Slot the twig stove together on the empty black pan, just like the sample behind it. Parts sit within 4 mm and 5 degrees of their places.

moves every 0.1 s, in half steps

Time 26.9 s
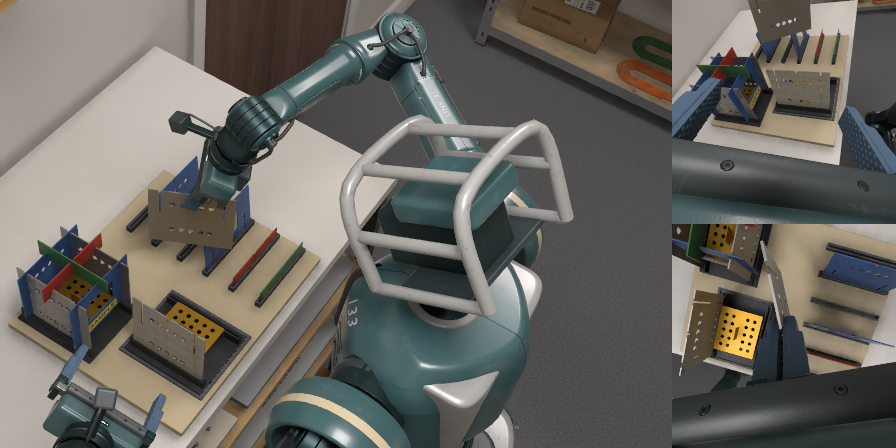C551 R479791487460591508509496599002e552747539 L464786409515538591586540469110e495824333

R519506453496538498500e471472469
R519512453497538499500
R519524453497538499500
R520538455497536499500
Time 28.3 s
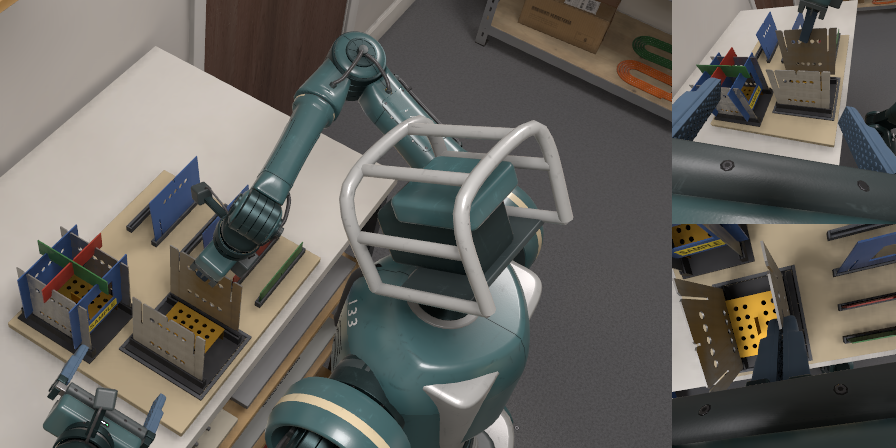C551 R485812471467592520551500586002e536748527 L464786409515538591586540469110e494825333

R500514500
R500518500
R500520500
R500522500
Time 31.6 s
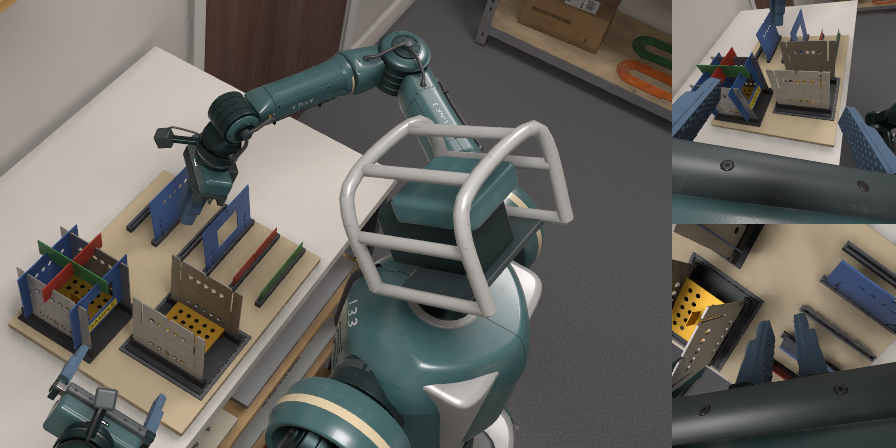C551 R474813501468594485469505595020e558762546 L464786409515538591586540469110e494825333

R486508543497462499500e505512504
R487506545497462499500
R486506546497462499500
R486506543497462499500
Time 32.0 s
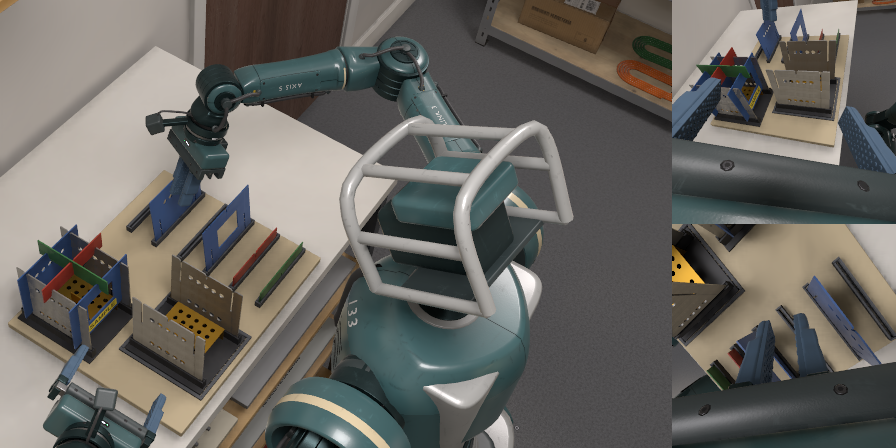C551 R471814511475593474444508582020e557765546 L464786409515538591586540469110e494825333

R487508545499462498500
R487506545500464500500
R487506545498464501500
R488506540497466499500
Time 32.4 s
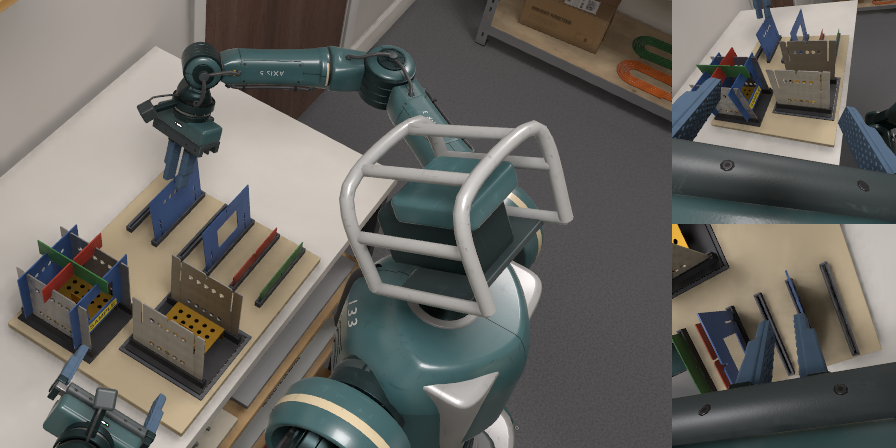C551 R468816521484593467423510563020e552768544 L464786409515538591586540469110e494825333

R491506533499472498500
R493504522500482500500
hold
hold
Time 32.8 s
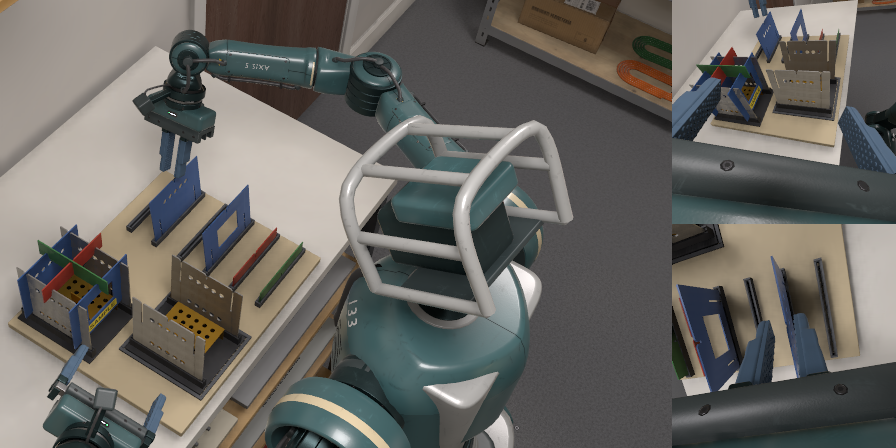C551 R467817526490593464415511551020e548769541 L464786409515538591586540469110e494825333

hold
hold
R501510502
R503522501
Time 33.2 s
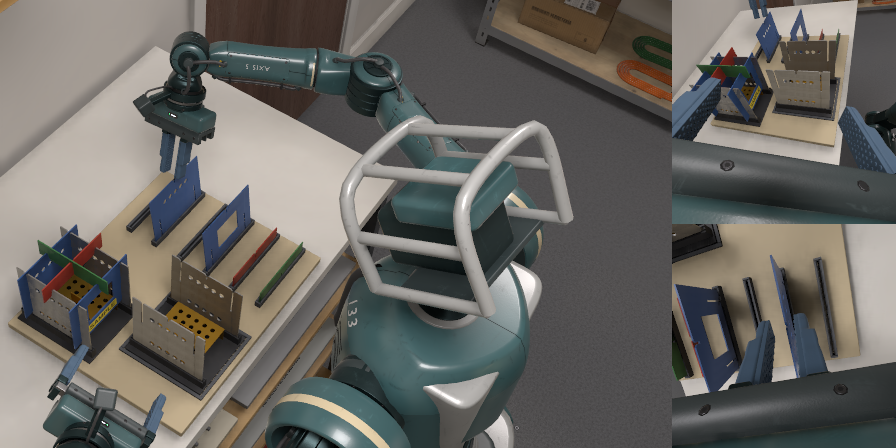C551 R467818526490593465415510552020e548770541 L464786409515538591586540469110e494825333

R503536498
R502542496
R503536498
R502524499
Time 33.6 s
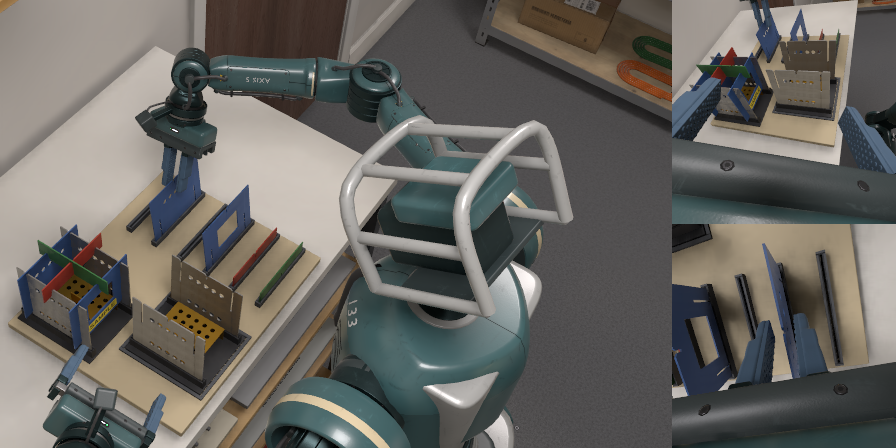C551 R468826526490593465415511552020e549773542 L464786409515538591586540469110e494825333

R500512500
hold
hold
R500500500500500500480
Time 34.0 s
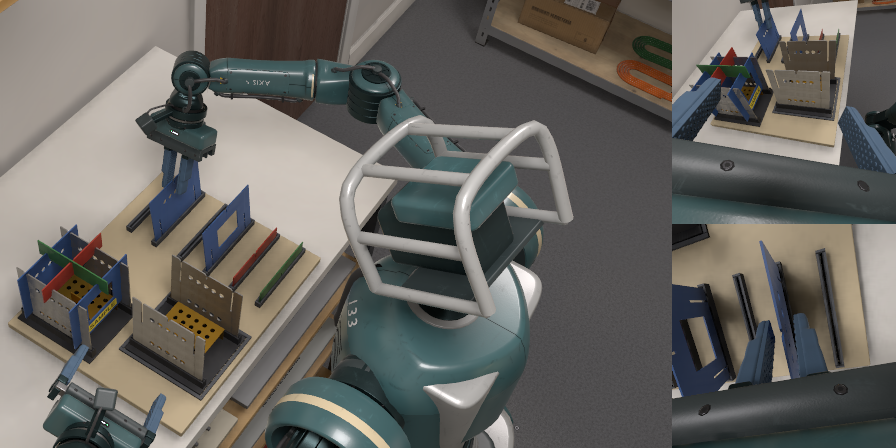C551 R468827526490593465415510552020e549774542 L464786409515538591586540469110e494825333

hold
hold
hold
hold
hold
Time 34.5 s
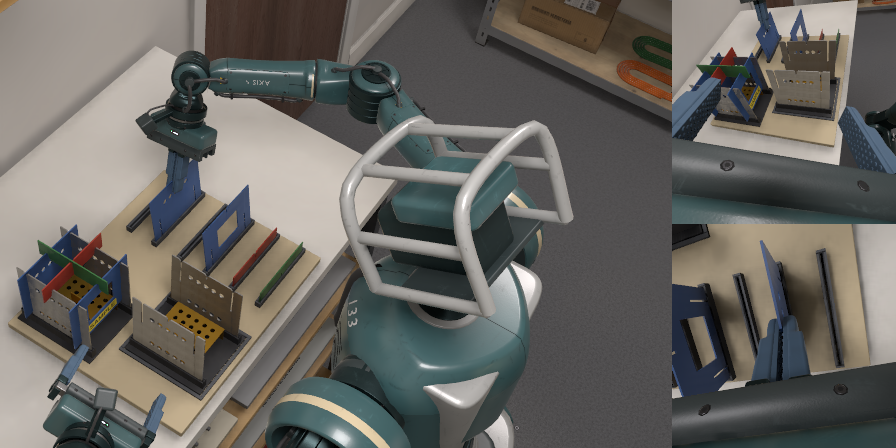C551 R468827526490593465415511551002e549774542 L464786409515538591586540469110e494825333

R498482501
R497462499
R495432486501500502500
R496414469
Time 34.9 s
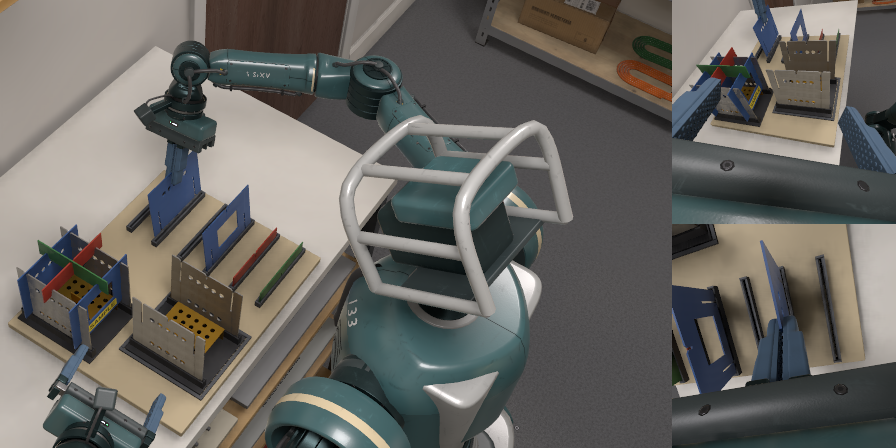C551 R467819525490593465415510552002e548771542 L464786409515538591586540469110e494825333

R497416442502500503500
R499432421502500503500
R503444408502500503500e498466494
R504452403501500504500e493466490
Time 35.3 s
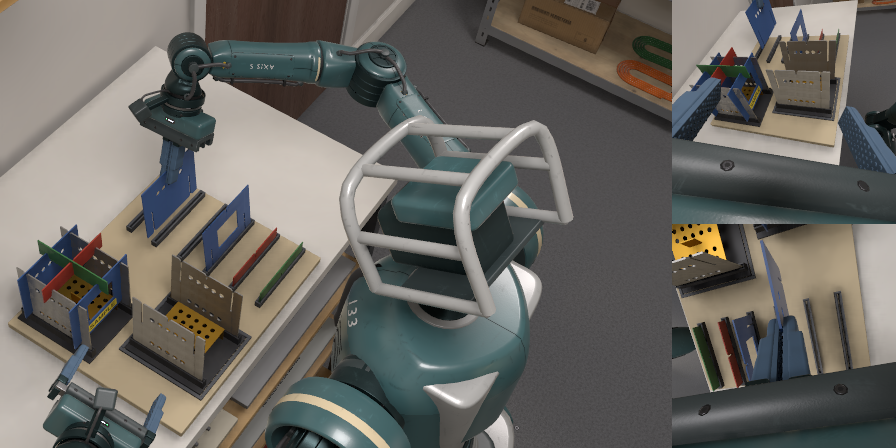C551 R467803509487593467415507552002e548763540 L464786409515538591586540469110e494824333

R504454400502500506500
R504454400503500505500
R504452400503500505500
R503454401501500504500
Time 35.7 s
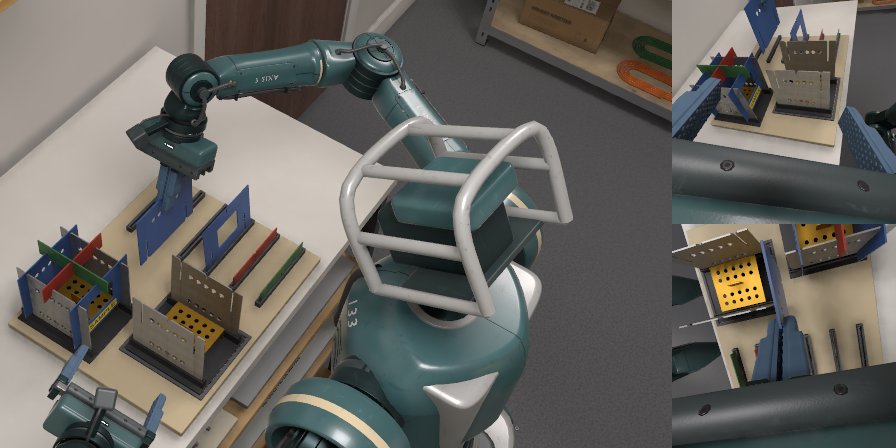C551 R468793486483594469415502552002e544755536 L464786409515538591586540469110e494825333

R504460403501498504500
R503472408502498503500
R503498437502500503500
R501518470
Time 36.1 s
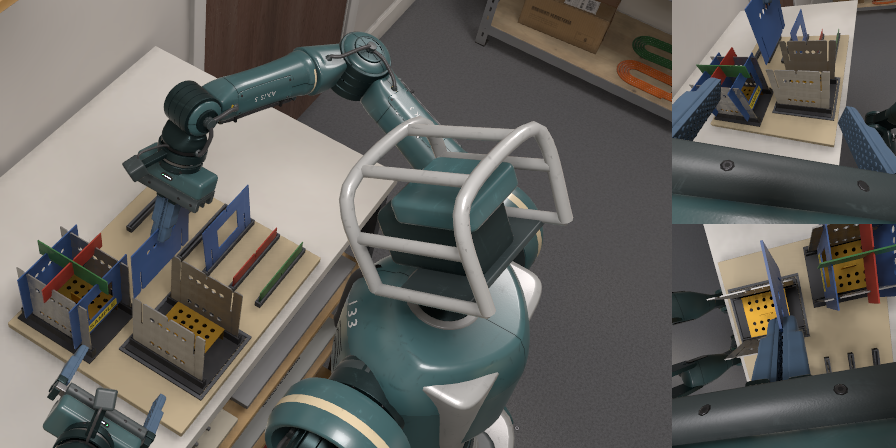C551 R469788467481594471414499552002e538750529 L464786409515538591586540469110e494825333

R500518493
R499506498
hold
hold
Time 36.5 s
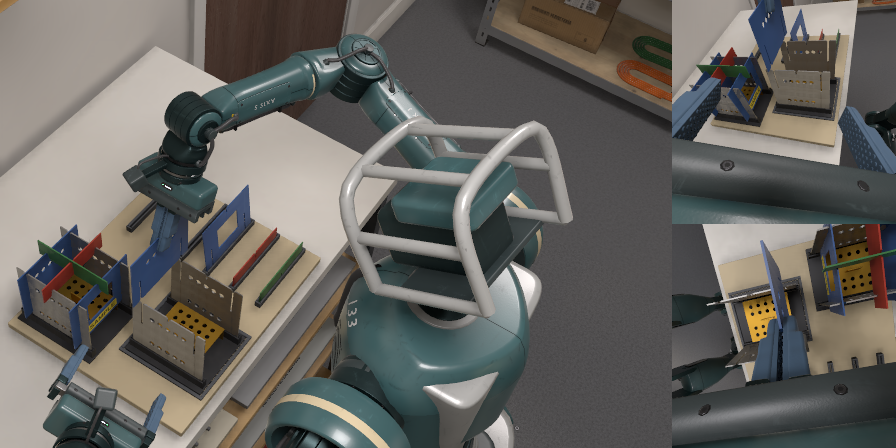C551 R469790466480593470415499552002e538751529 L464786409515538591586540469110e494825333

R502506506
R503514508
R503520505
R501524502
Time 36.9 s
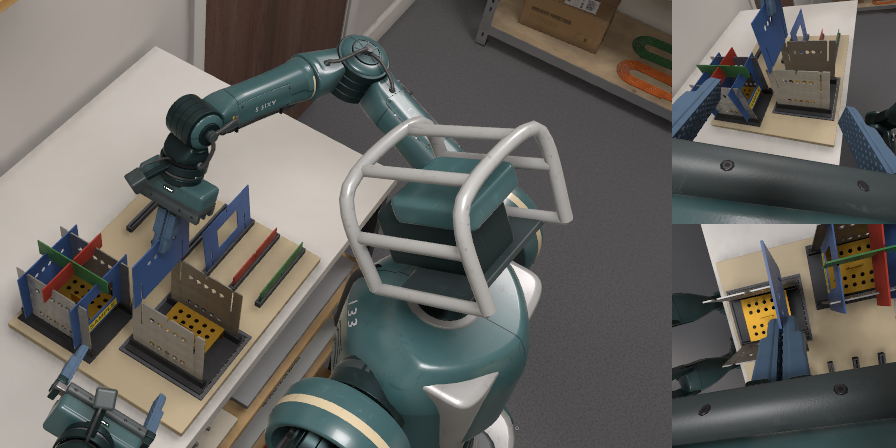C551 R469793467480593470414499552002e538753530 L464786409515538591586540469110e494825333

R500534500
R499544498
R499546498e498518504
R499544498e501512504
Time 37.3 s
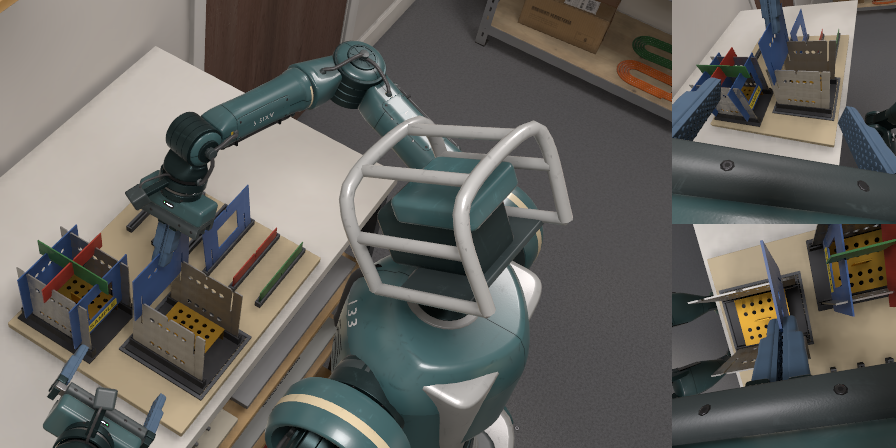C551 R469802467480593470414499552002e538757531 L464786409515538591586540469110e494825333

R500540500
R500536500
R499542498
R499550498
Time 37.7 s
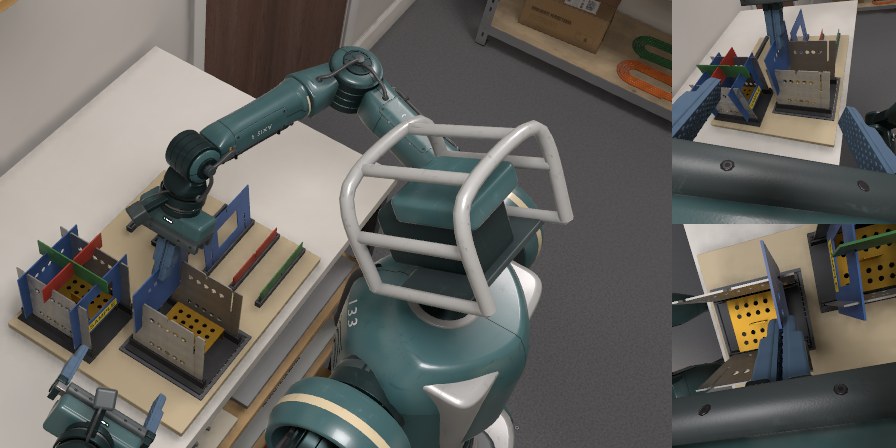C551 R469811467480593470414499552002e537760532 L464786409515538591586540469110e494825333

R499544498
R499536498
R499526498
R500516500
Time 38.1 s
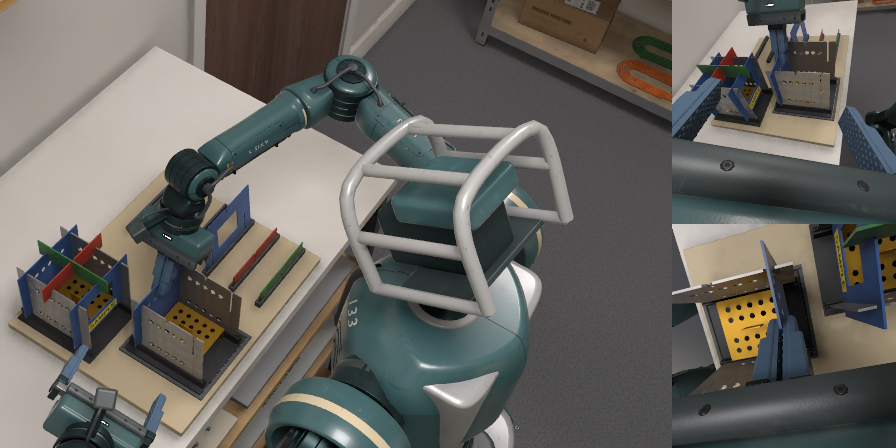C551 R468820466480593470414499552002e536765532 L464786409515538591586540469110e494825333

R500506500
hold
hold
R500502500500500500518
hold
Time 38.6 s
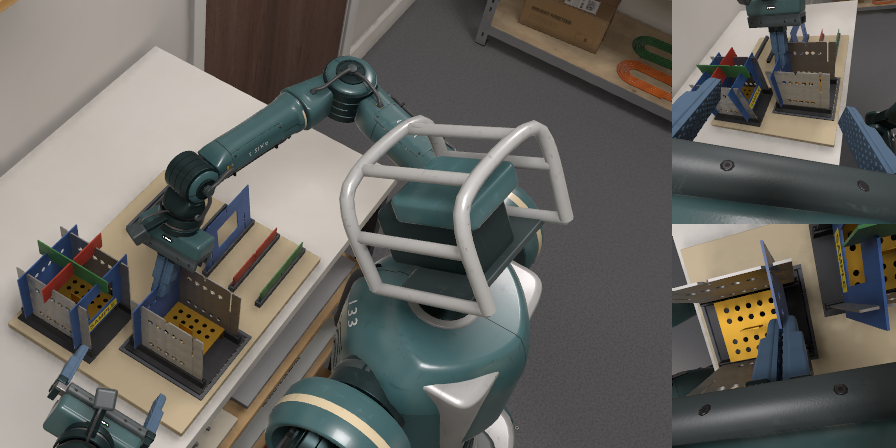C551 R468820466480593470414498552002e536765532 L464786409515538591586540469110e494825333

hold
hold
hold
hold
R500492500
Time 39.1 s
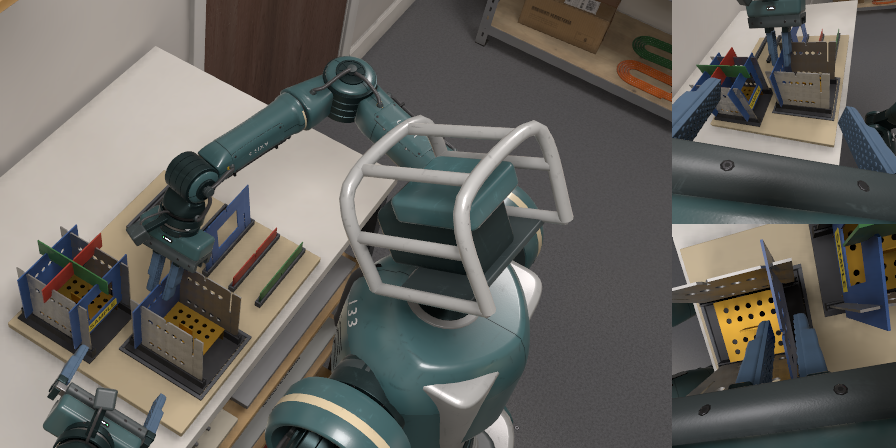C551 R468821466480593470414498552020e536765532 L464786409515538591586540469110e494825333

R500478500
R505458511
R514442527499500498500
R525452551499500496500
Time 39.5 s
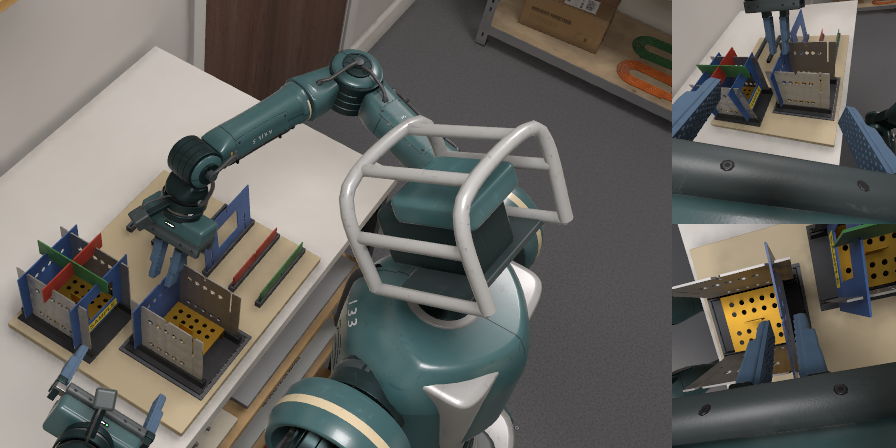C551 R470812469481593470414499552020e539761534 L464786409515538591586540469110e494825333

R535478576498500494500
R542498590497500492500
R544506596497500492500
R543506592500498493500e564506536
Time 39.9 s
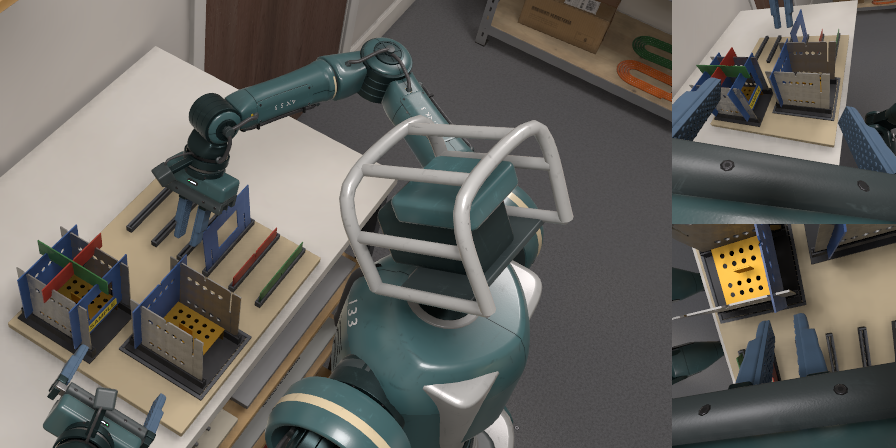C551 R478810488485594468415504552020e552763543 L464786409515538591586540469110e494825333

R543504592500498493500e562502530
R542510590499500491500e560510527
R541520586e551512521
R531528563499500496500
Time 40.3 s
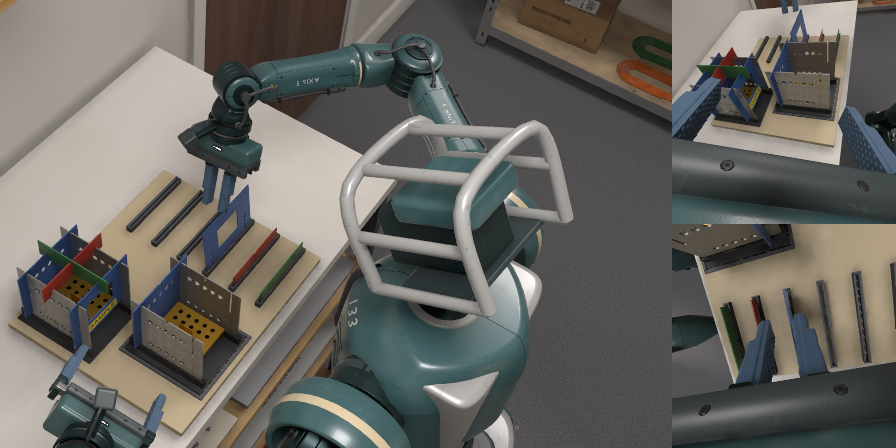C551 R488812508490594468415509551020e565764549 L464786409515538591586540469110e494824333

R518532534
R507524510501500497500
R501512502
hold
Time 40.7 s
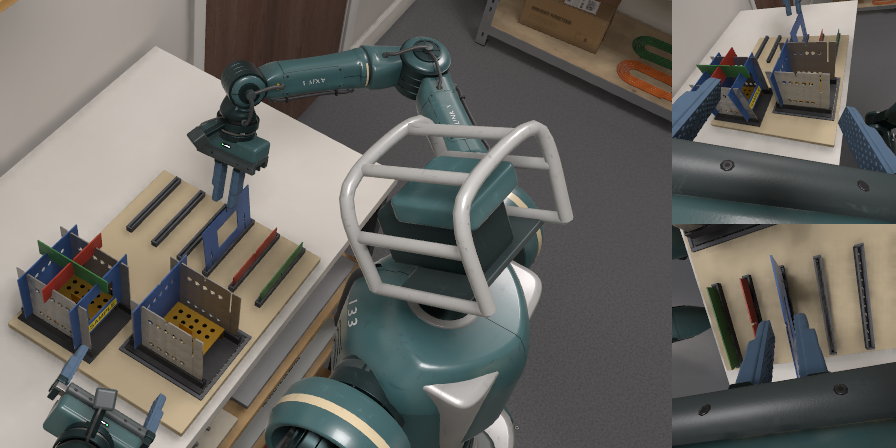C551 R490817512492594467415510551020e568767550 L464786409515538591586540469110e494825333

R500500500
hold
R502504499
R502516499
R502530499
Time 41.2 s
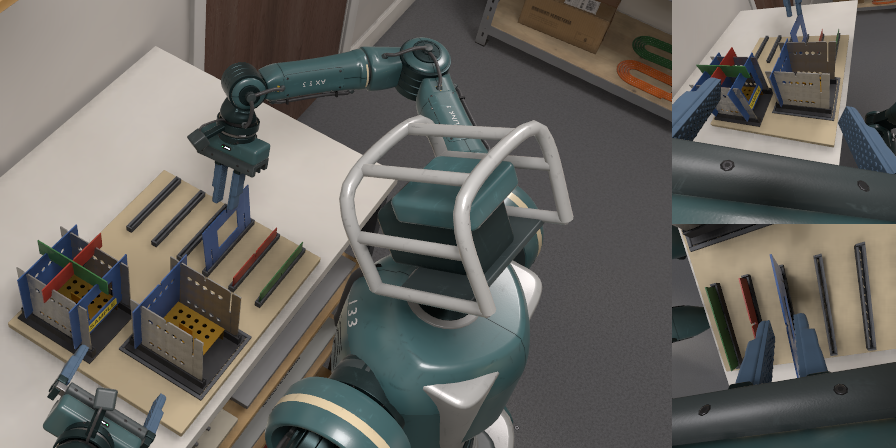C551 R491819512492594467415510552020e568767550 L464786409515538591586540469110e494825333

R503540498
R503538498
R503528498
R502516499
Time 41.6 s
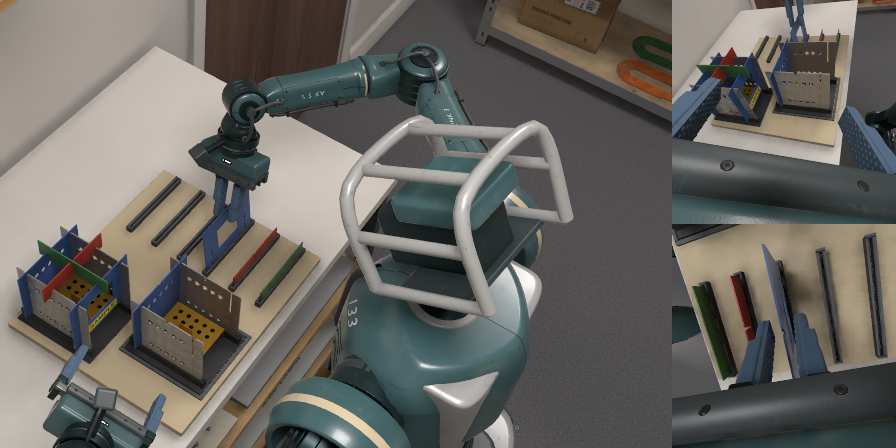C551 R491826512492594467415510552020e568771550 L464786409515538591586540469110e494825333

R502508499
hold
hold
R500500500500500500480
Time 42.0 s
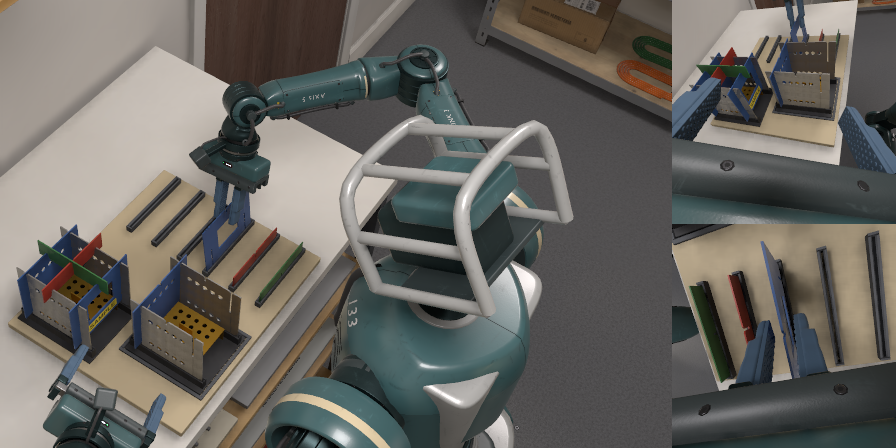C551 R491827512492594467415510551020e568771550 L464786409515538591586540469110e494825333

hold
hold
hold
hold
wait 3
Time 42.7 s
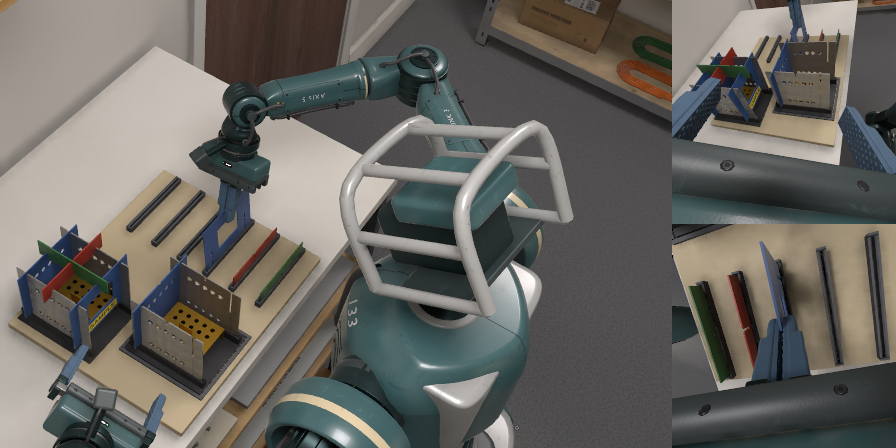C551 R491827512492594468415510551002e568771550 L464786409515538591586540469110e494825333

R498484501
R497462502
R495434503
R491412501
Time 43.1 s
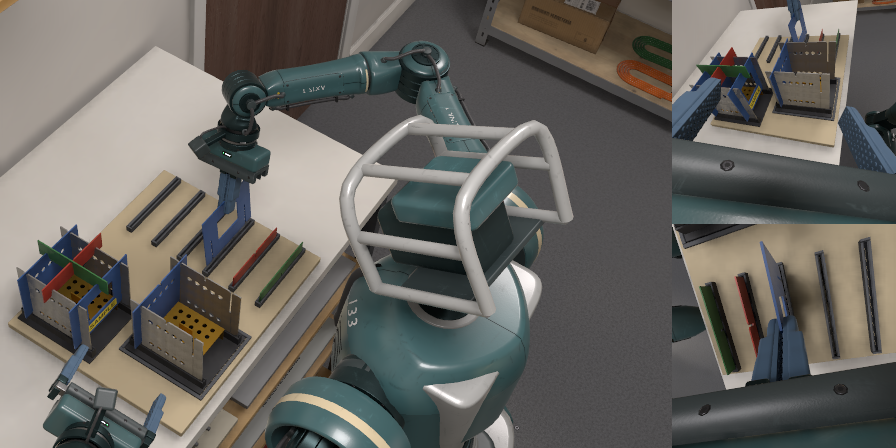C551 R491819512492594467415510552002e568768550 L464786409515538591586540469110e494825333

R489402488501500502500e487454492
R491402470
R494416446501500502500
R497430425502500503500
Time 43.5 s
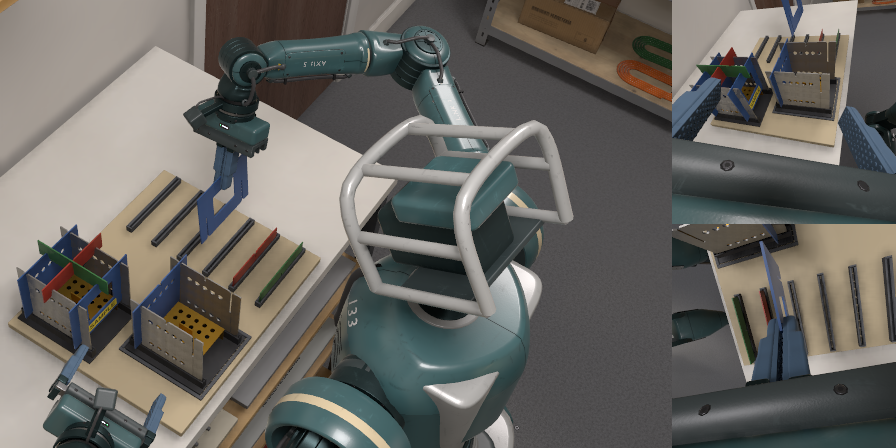C551 R489799505490594468415509552002e565759548 L464786409515538591586540469110e494825333

R500448411503500505500
R501462405502500506500
R502472400501500504500
R502478397501500504500e460466469
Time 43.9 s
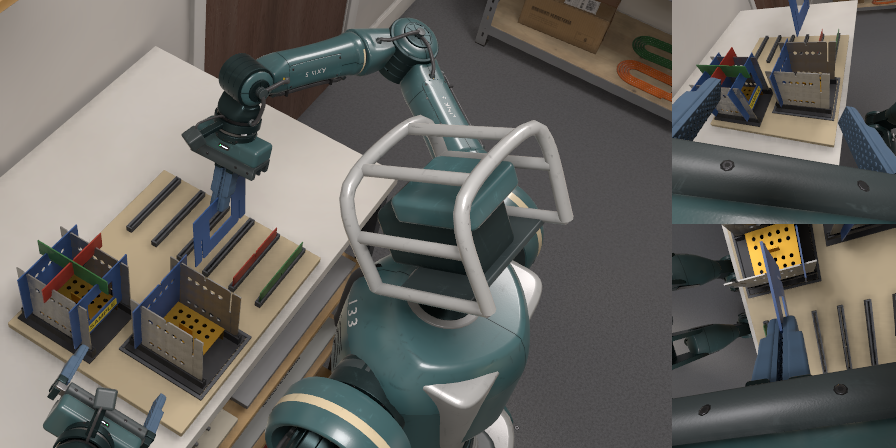C551 R489790484487595470415504552002e557752543 L464786409515538591586540469110e494825333

R504482396503500505500
R505484397503500505500
R502490400502500506500
R501502410
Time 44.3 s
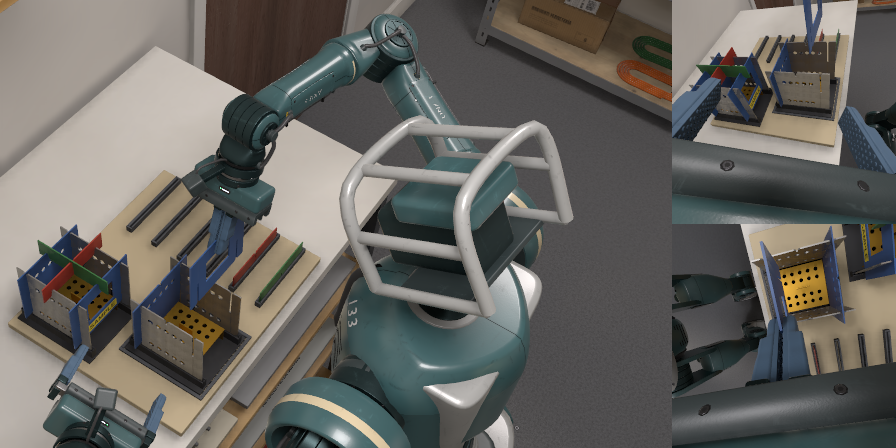C551 R490786461483595473415500552002e547745534 L464786409515538591586540469110e494825333

R502516443501500502500
R502524474
R500518493
hold
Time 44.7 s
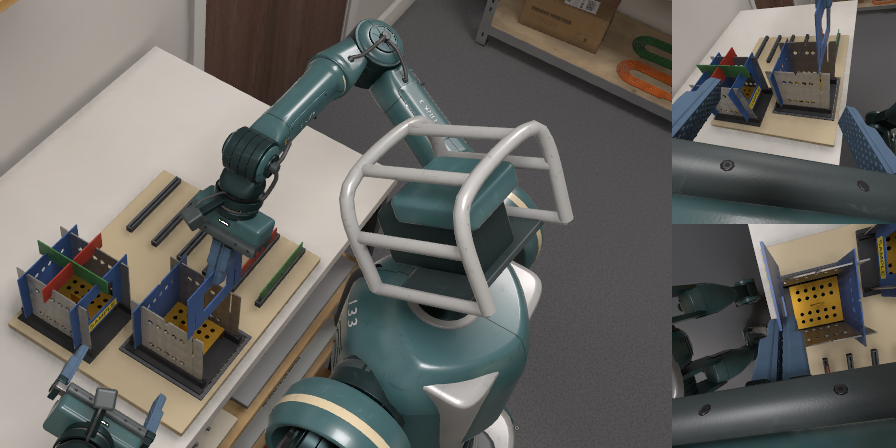C551 R490790453482595473415499552002e542744530 L464786409515538591586540469110e494825333

hold
hold
R501506502
R500514500499498503500
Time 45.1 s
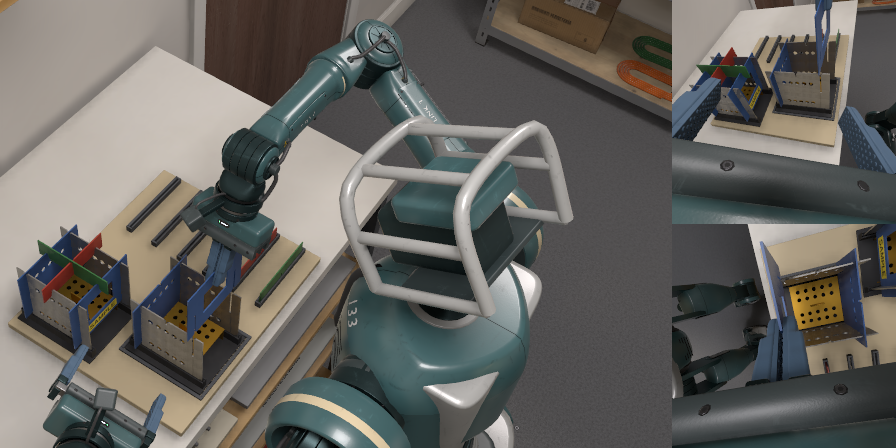C551 R490792453482595473415498552002e542744530 L464786409515538591586540469110e494825333

R500520500
R500524500500500500500
R500534500e497510502
R500544500e497512502
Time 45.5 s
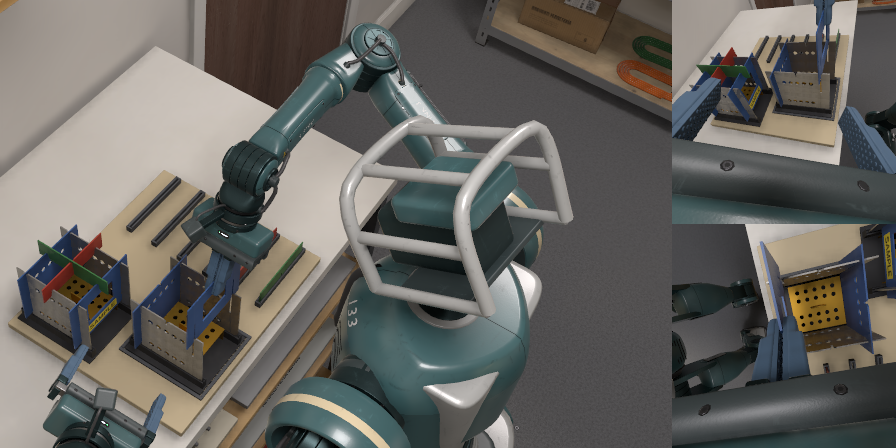C551 R490798453481594473414498551002e542747531 L464786409515538591586540469110e494825333

R500546500
R500546500
R500540500
R500536500
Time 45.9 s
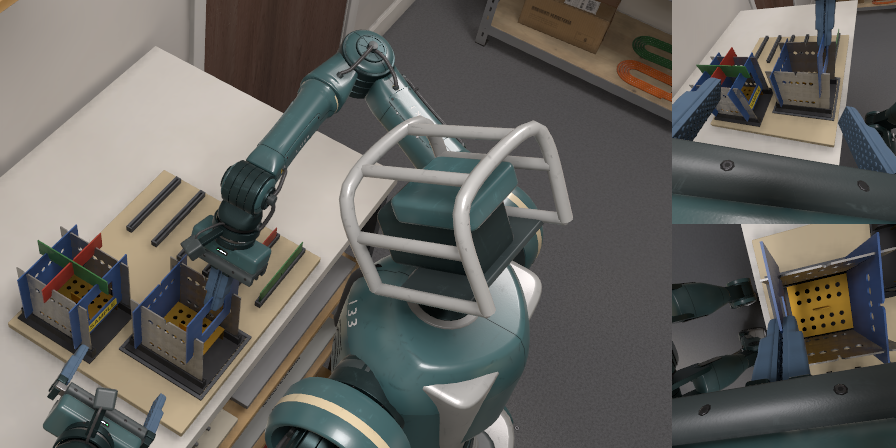C551 R490808453481594473414498551002e540751532 L464786409515538591586540469110e494825333

R501542502
R500548500
R500544500
R500536500
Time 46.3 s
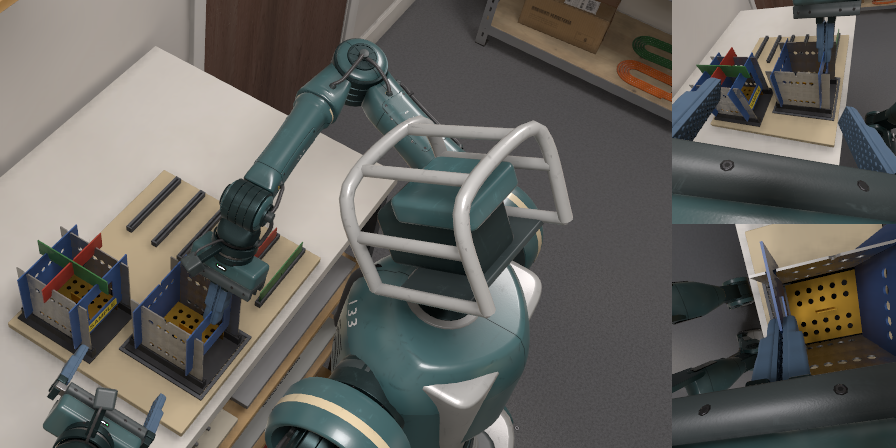C551 R490818453482594473414498551002e539756532 L464786409515538591586540469110e494825333

R501524502
R500516500
R500508500
hold
hold
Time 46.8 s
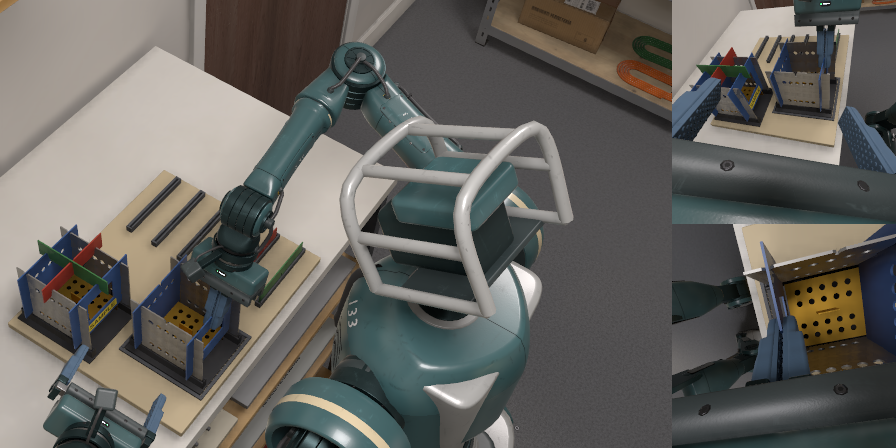C551 R490821453481594473414498551002e538758532 L464786409515538591586540469110e494825333

R500504500500500500518
hold
hold
hold
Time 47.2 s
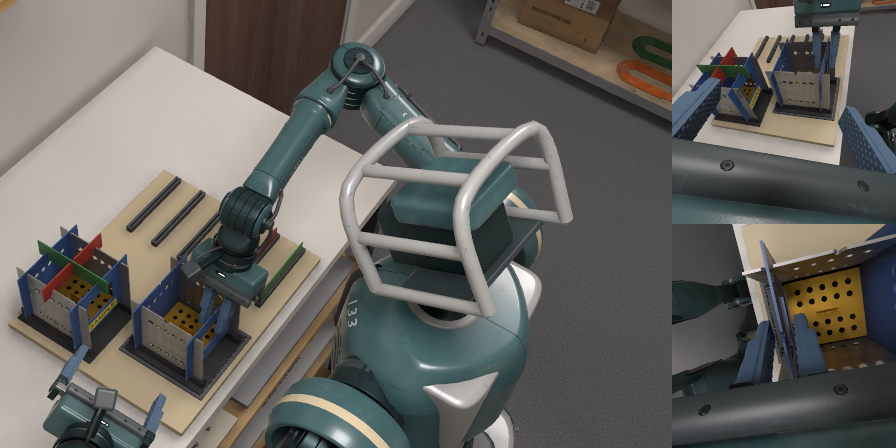C551 R490821453481594473414498551020e538758532 L464786409515538591586540469110e494825333

hold
hold
R500490500
R500476500
R502460511
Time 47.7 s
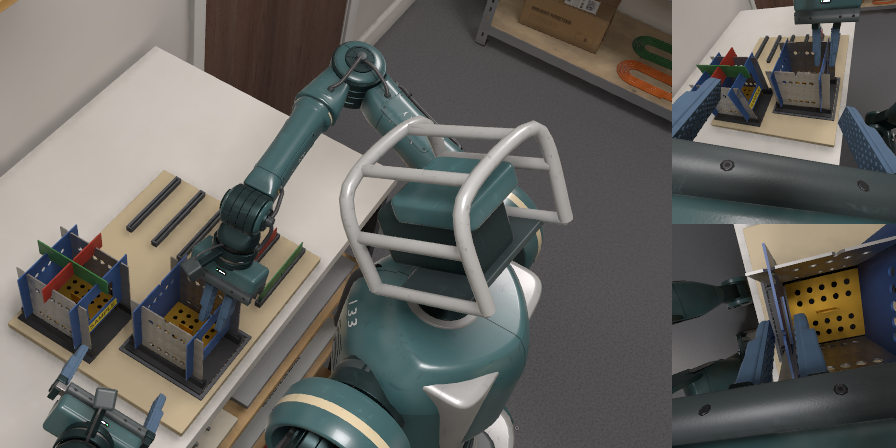C551 R490819453481594473414498551020e539757532 L464786409515538591586540469110e494825333

R509446528e531470517
R517454554
R523482579501500497500
R525506594
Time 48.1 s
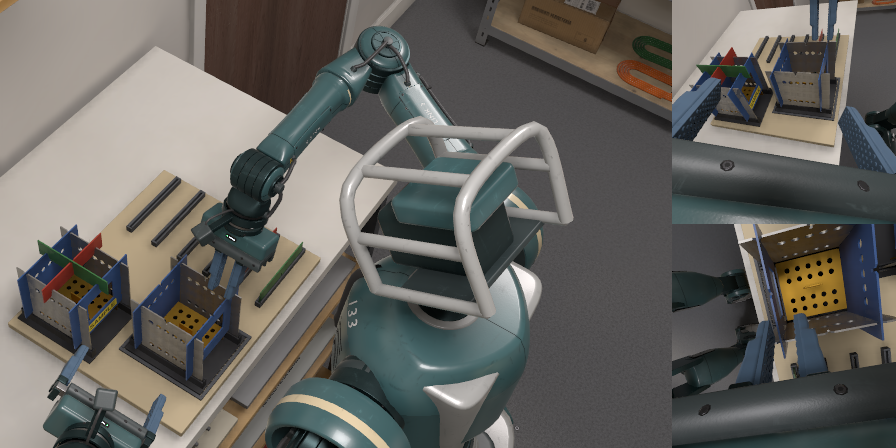C551 R493810464482595473414498552020e549754539 L464786409515538591586540469110e494825333

R529514599499500496500
R529518596
R528524595
R525534590e570520525
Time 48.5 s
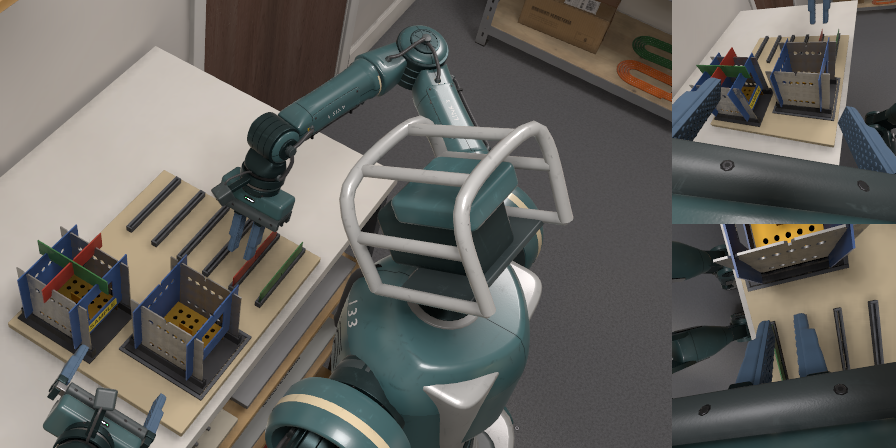C551 R499814486483595473414500552020e567760549 L464786409515538591586540469110e494825333

R524548585501500497500
R521562570
R516574552
R510570532
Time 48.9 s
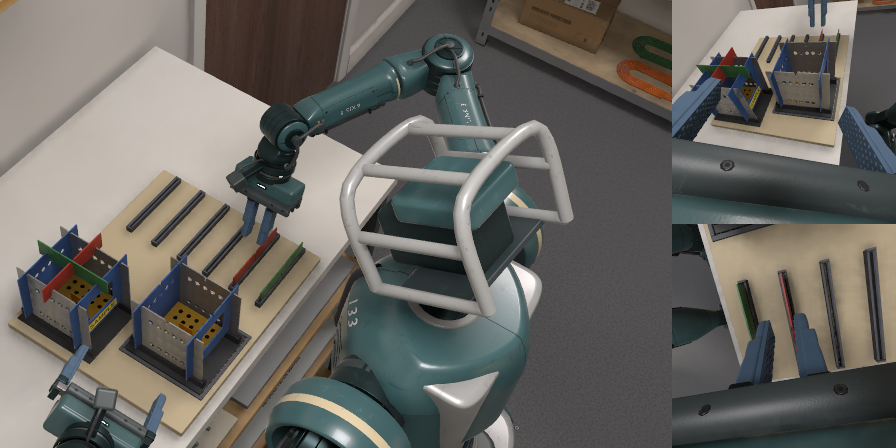C551 R504827502485595473414501551020e579767552 L464786409515538591586540469110e494825333

R505552514
R502532503
hold
hold
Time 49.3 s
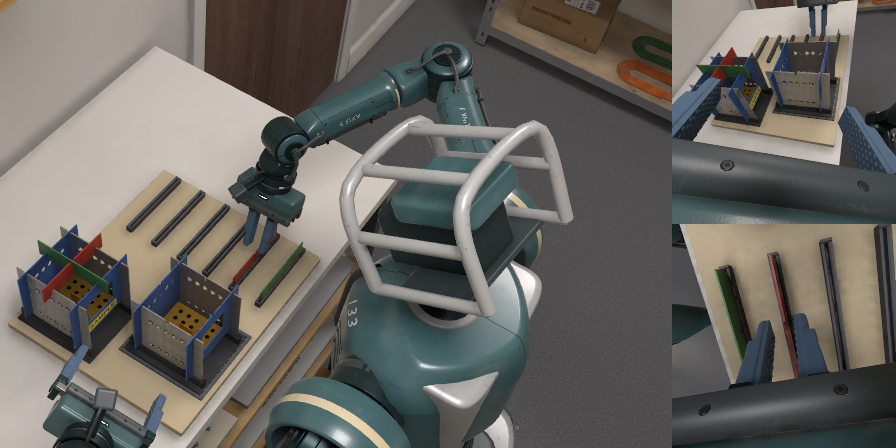C551 R505835504485595473414501551020e579770553 L464786409515538591586540469110e494825333

hold
hold
R500512500502500503500
R502522499505500504500
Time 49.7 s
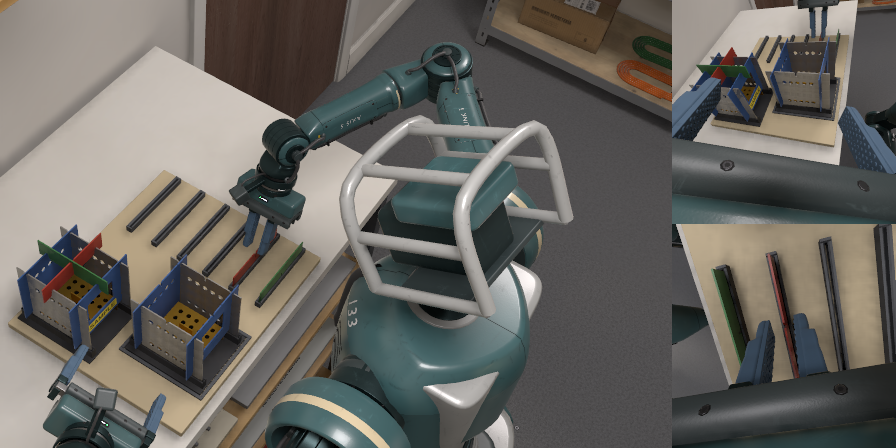C551 R505837504484595474414499551020e579770553 L464786409515538591586540469110e494825333

R503530498502500503500
R502530499
R500524500
R498518501
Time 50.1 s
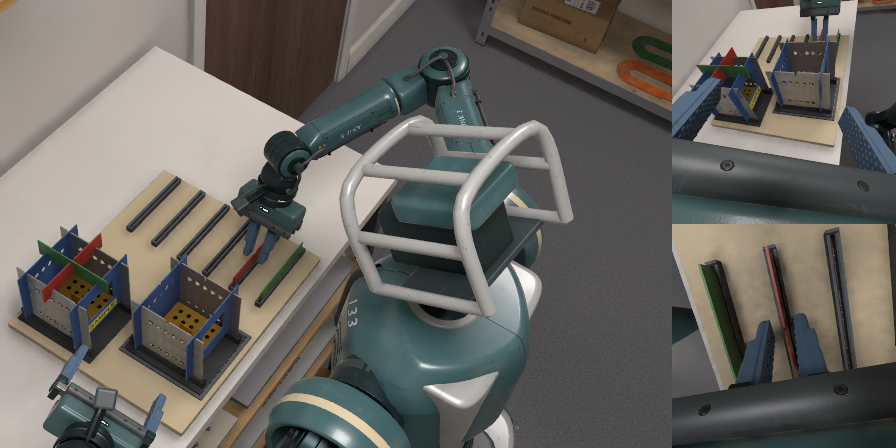C551 R505843504483595475414498551020e579773553 L464786409515538591586540469110e494825333

hold
hold
R502500499500500500480
hold
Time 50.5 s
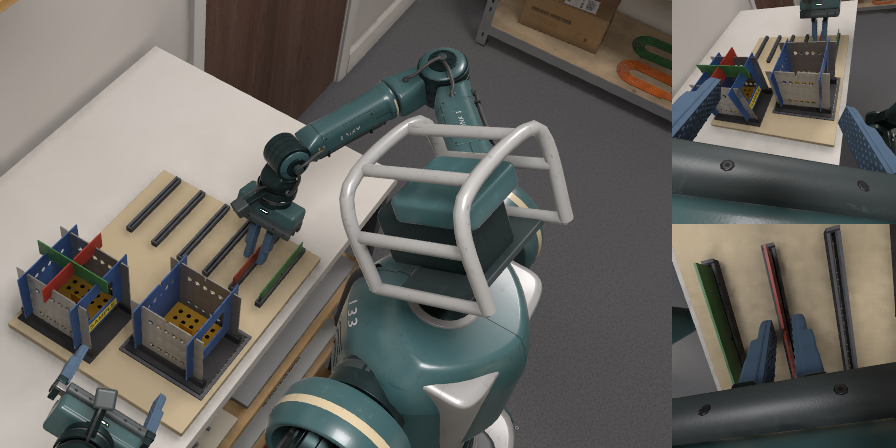C551 R505843504483595475414498551012e579773553 L464786409515538591586540469110e494825333

R500500500
hold
hold
hold
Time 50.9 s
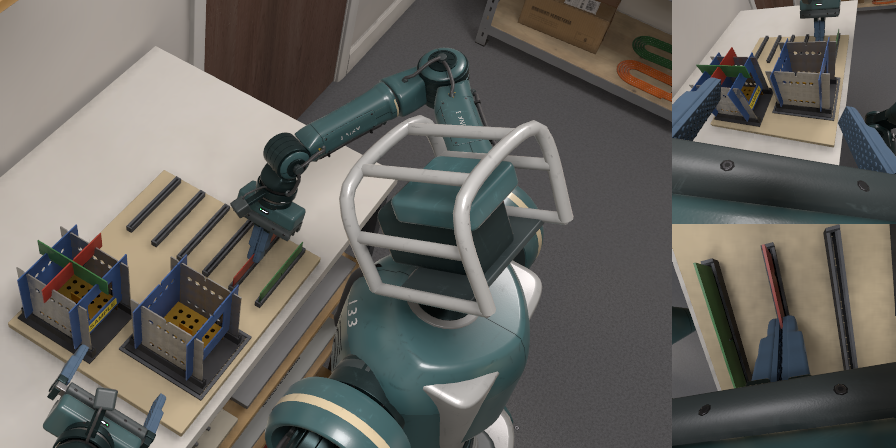C551 R505843504483595475414498551001e579773553 L464786409515538591586540469110e494825333

R500482500
R500460500e504478499
R500432500e507466500
R498408497
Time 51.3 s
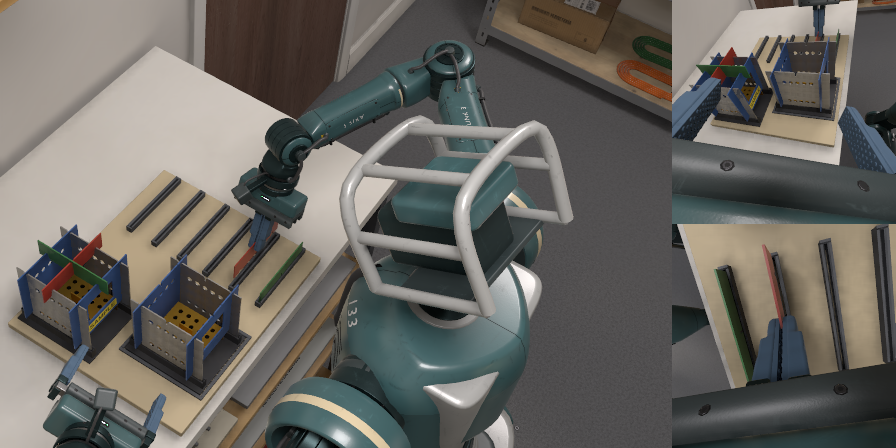C551 R505832504482595475414498552001e580769553 L464786409515538591586540469110e494825333

R491398484
R483402468
R469416448
R459432433
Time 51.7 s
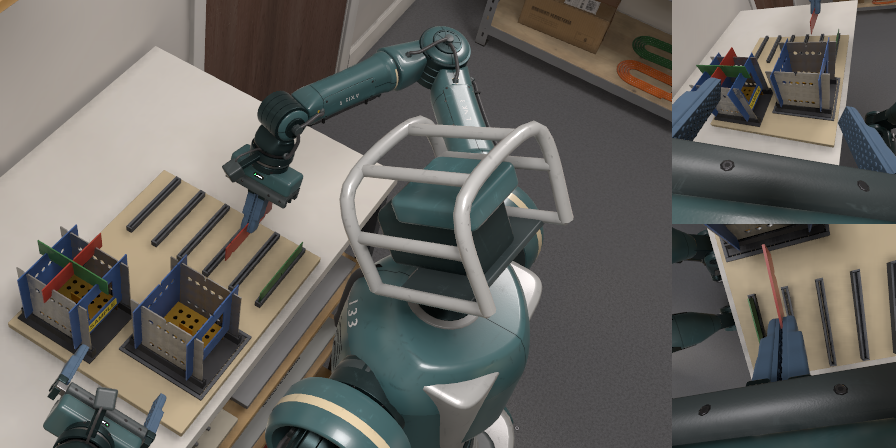C551 R500812495482595475414498551001e575761551 L464786409515538591586540469110e494825333

R452450419e415458468
R447462412e409460458
R446472411e410472453
R445478409e413478448
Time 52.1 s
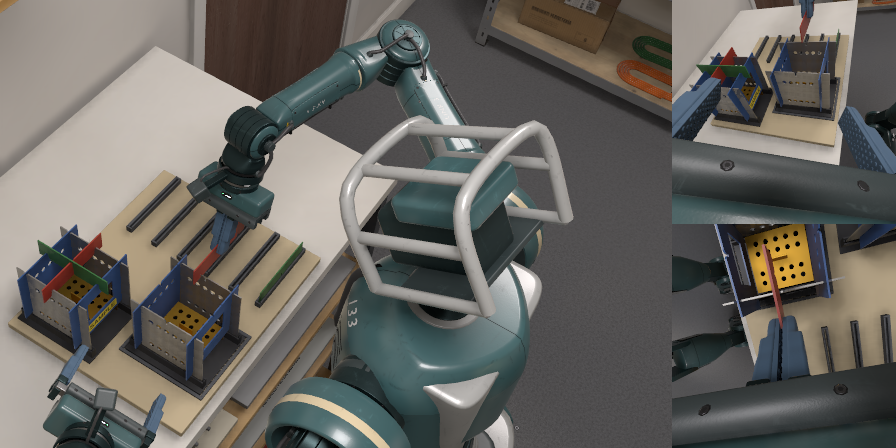C551 R489804475483595475414498551001e555753543 L464786409515538591586540469110e494825333

R446488411e417482443
R451498417e427490443
R467514445498500501500e451502461
R484526477e480508485
